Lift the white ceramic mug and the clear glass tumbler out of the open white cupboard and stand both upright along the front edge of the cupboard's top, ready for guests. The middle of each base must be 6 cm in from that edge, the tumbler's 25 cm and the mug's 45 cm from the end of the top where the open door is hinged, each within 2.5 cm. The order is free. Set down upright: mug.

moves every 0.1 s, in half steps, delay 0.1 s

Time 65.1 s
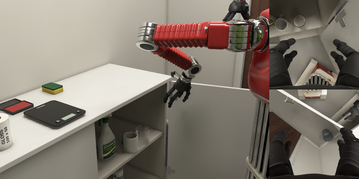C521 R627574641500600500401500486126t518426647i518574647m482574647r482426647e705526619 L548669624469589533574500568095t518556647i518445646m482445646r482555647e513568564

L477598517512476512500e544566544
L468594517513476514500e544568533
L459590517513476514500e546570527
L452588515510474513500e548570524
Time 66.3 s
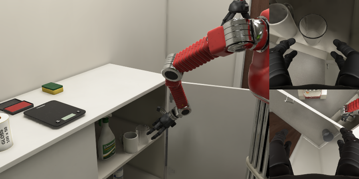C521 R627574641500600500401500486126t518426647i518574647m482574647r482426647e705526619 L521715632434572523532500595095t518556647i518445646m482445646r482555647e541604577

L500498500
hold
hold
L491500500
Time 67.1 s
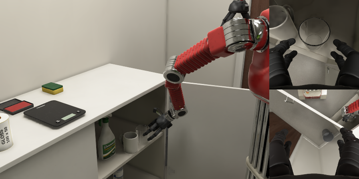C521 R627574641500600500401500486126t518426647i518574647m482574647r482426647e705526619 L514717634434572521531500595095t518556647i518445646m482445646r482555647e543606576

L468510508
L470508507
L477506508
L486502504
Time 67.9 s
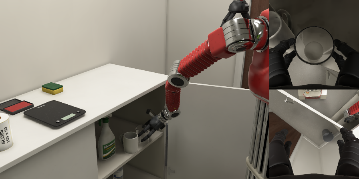C521 R627574641500600500401500486126t518426647i518574647m482574647r482426647e705526619 L507720636434572521531500595095t518556647i518445646m482445646r482555647e547610576

hold
L499496498
hold
hold
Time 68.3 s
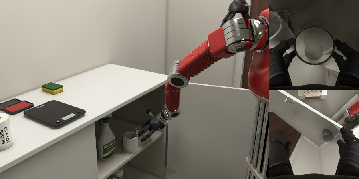C521 R627574641500600500401500486126t518426647i518574647m482574647r482426647e705526619 L507720636434572521531500595095t518556647i518445646m482445646r482555647e547610575

Lt500499500i500501500m500501500r500499500
Lt500496500i500504500m500504500r500496500
Lt500495500i500505500m500505500r500495500
Lt500496500i500505500m500505500r500495500
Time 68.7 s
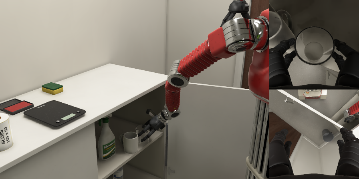C521 R627574641500600500401500486126t518426647i518574647m482574647r482426647e705526619 L507720636434572521531500595089t518552647i518448646m482448646r482552647e547610575

Li500505500m500505500r500495500
Lt500498500i500505500m500505500r500495500
Lt500498500i500505500m500505500r500495500
Lt500497500i500505500m500505500r500495500
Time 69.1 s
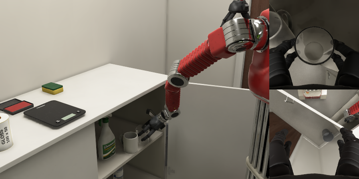C521 R627574641500600500401500486126t518426647i518574647m482574647r482426647e705526619 L507720636434572521531500595080t518549647i518454646m482454646r482547646e547610575

Lt500496500i500505500m500505500r500495500
Lt500496500i500505500m500505500r500495500
Lt500496500i500505500m500505500r500495500
Lt500496500i500500501m500505500r500499500
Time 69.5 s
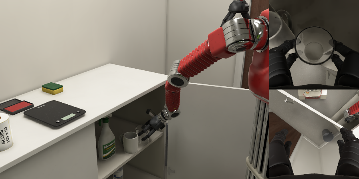C521 R627574641500600500401500486126t518426647i518574647m482574647r482426647e705526619 L507720636434572521531500595072t518545647i518457646m482459646r482542647e547610575

Lt500495500i500499500m500501500
Lt500494499i500510499m500509499r500490499
Lt500483498i500528495m500525495r500474495
Lt500473494i500541488m500540488r500460489
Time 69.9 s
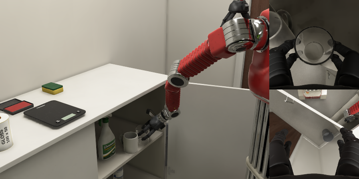C521 R627574641500600500401500486126t518426647i518574647m482574647r482426647e705526619 L507720636434572521531500595068t518542646i518458647m482460646r482541646e547610575

Lt500472494i500543487m500542487r500458488
L505484497
L511468495
L520450491
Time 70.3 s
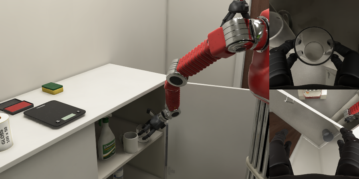C521 R627574641500600500401500486126t518426647i518574647m482574647r482426647e705526619 L508717636434572521531500595066t519541646i518459646m482461646r482540646e543607576

L536436481
L548428476
L557424471e459444501
L565424468
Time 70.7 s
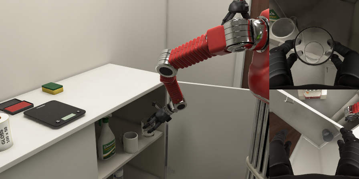C521 R627574641500600500401500486126t518426647i518574647m482574647r482426647e705526619 L518702631434572522531500595066t519541646i518459646m482461646r482540646e532594575

L567426465498498501500
L565428464
L565422464
L557418465
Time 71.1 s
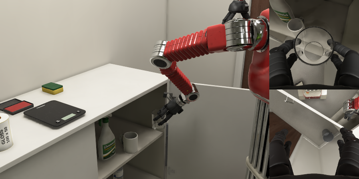C521 R627574641500600500401500486126t518426647i518574647m482574647r482426647e705526619 L532686623434572521530500595066t519541646i518459646m482461646r482540646e526586574

L549412467501498502500
L539406469e481458498
L531404471e480454496
L522402472e477454488
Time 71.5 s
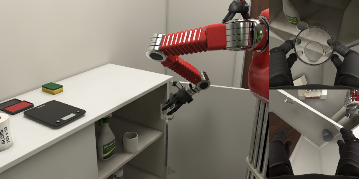C521 R627574641500600500401500486126t518426647i518574647m482574647r482426647e705526619 L541667616433571521530500595066t519541646i518459646m482461646r482540646e521577573

L514398474e475452483
L506396475e472450478
L499398478e472452473
L489398481e472452467
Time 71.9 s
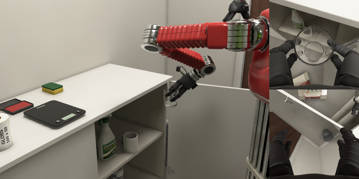C521 R627574641500600500401500486126t518426647i518574647m482574647r482426647e705526619 L542645611433571521530500595066t519541646i518459646m482461646r482540646e515566568

L480398485e470452459
L464402493500498500500e470454448
L450412501e468460440
L433426511e470470435
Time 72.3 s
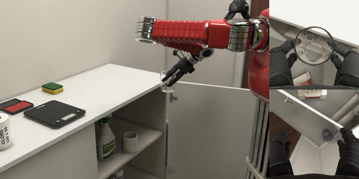C521 R627574641500600500401500486126t518426647i518574647m482574647r482426647e705526619 L535625609433572521529500596066t519541646i518459646m482461646r482540646e508556556

L421446521e477478440
L413462527
L412476529
L417492529
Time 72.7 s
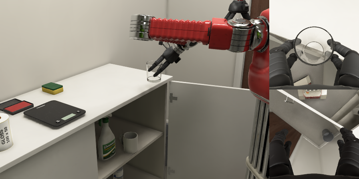C521 R627574641500600500401500486126t518426647i518574647m482574647r482426647e705526619 L516617615433572520529500596066t519541646i518459646m482461646r482540646e503553543

L427506527
L445518519
L463530510
L481532507
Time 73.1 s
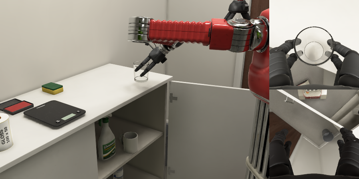C521 R627574641500600500401500486126t518426647i518574647m482574647r482426647e705526619 L503621620433572520529500596066t519541646i518459646m482461646r482540646e502555540

L495526503
L500514500
L501502497
hold
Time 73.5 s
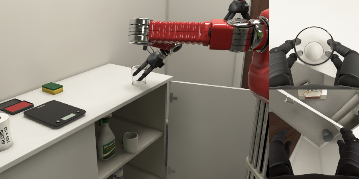C521 R627574641500600500401500486126t518426647i518574647m482574647r482426647e705526619 L502625621433571520529500596066t519541646i518459646m482461646r482540646e503556541

hold
hold
L501498497
L501502497
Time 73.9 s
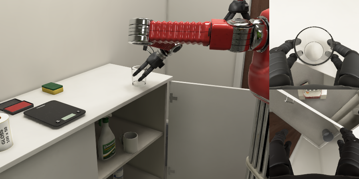C521 R627574641500600500401500486126t518426647i518574647m482574647r482426647e705526619 L502626620433571520529500596066t519541646i518459646m482461646r482540646e503556541

L499506498
L500508500
L502508499
L502506499
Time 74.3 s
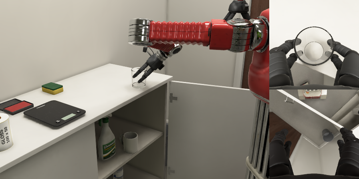C521 R627574641500600500401500486126t518426647i518574647m482574647r482426647e705526619 L502628621433571520529500596066t519541646i518459646m482461646r482540646e503557542

L501496497
hold
hold
hold
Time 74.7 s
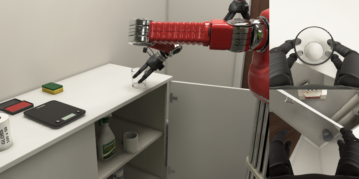C521 R627574641500600500401500486126t518426647i518574647m482574647r482426647e705526619 L502628620433572520529500596066t519541646i518459646m482461646r482540646e503557542

hold
hold
Lt500475495i500541488m500540488r500461489
L502498499t500488499i500521497m500520497r500481497
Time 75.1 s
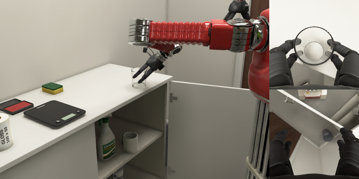C521 R627574641500600500401500486126t518426647i518574647m482574647r482426647e705526619 L502628620433572520529500596066t519541646i518459646m482461646r482540646e503557542

Lt500501500i500500501m500500501r500500501
Li500499500m500499500r500501500
hold
L499500498t500500499r500500499
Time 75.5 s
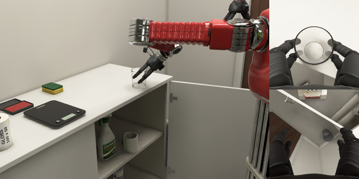C521 R627574641500600500401500486126t518426647i518574647m482574647r482426647e705526619 L502628621433572520529500596071t519543646i518456647m482458647r482542646e503557542

Lt500501500i500499500m500499500r500501500
Lt500504500i500496500m500495500r500505500
Lt500508501i500491500m500490500r500510501
Lt500510501i500490500m500489500r500511501
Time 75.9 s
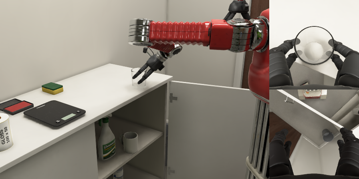C521 R627574641500600500401500486126t518426647i518574647m482574647r482426647e705526619 L502629620433571520529500596079t519547646i518453647m482454647r482547646e503557542

L504494498t500508500i500492500m500491500r500509500
L517488494500498500500t500504500i500496500r500504500
L534480489
L553474482
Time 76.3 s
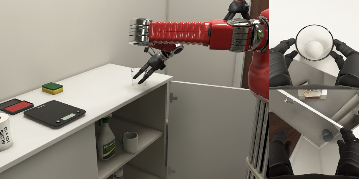C521 R627574641500600500401500486126t518426647i518574647m482574647r482426647e705526619 L506627619433571520528500596094t519555647i518445647m482445647r482555647e503557543

L570472475
L583484466
L585502461
L571534459e513512538
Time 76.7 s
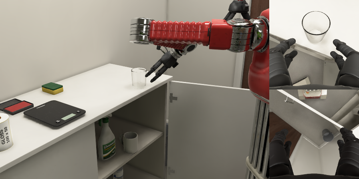C521 R627574641500600500401500486126t518426647i518574647m482574647r482426647e705526619 L523624612433571520529500596094t519555647i518445647m482445647r482555647e505557548

L552564461e515522537
L532586463
L514594469
L504596474
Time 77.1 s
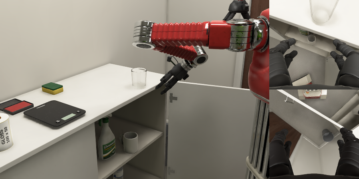C521 R627574641500600500401500486126t518426647i518574647m482574647r482426647e705526619 L531642605433571520528500596094t519555647i518445647m482445647r482555647e508564554

L497598479
L490598487e515540517
L482596495e515536517
L472592506e515536513
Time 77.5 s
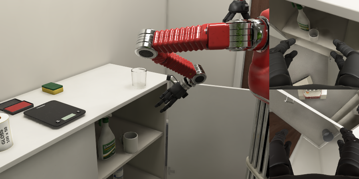C521 R627574641500600500401500486126t518426647i518574647m482574647r482426647e705526619 L529664602433571519528500596094t519555647i518445647m482445647r482555647e511573558

L461588516e514534511
L455586516
L453586513499500498500
L454586510
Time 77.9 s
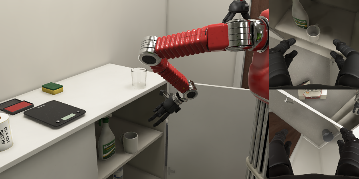C521 R627574641500600500401500486126t518426647i518574647m482574647r482426647e705526619 L519684606433571519528501596094t519555647i518445647m482445647r482555647e514582560

L454586510502500499500
L458584508
L458580508e531544514
L464566508
